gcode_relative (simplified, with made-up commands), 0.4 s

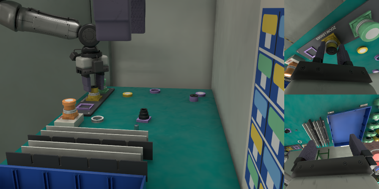R 385 -229 280, 0 0 -100, 0 -100 0, 94. L 156 301 52, 0 -1 -100, 70 72 0, 36. Base. Camera 467 -595 302, -15 95 -29, 99 16 -1

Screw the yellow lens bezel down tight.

T2 G91 G1 X0.2 Y0.3 Z-0.9 A0.1 B-0.1 C-32.6 S24.4
